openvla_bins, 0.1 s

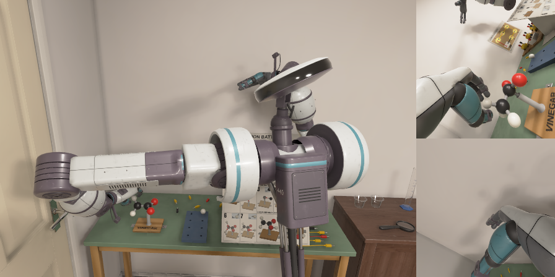R 168 -266 1460, -93 34 13, 7 -20 98, 119, tips 21 -14 152, 30 130 154, 6 130 155. L -376 296 1453, -3 41 91, -63 70 -33, 32, tips 21 -31 153, 34 -85 155, 9 -84 154. Base. Camera 926, 1 -95 -32

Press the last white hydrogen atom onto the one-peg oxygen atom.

128 128 128 128 128 128 255 128 128 128 128 128 128 128 128 128 128 127 126 128 128 128 82 128 128 128 128 128 128 128 128 128 128 128 128
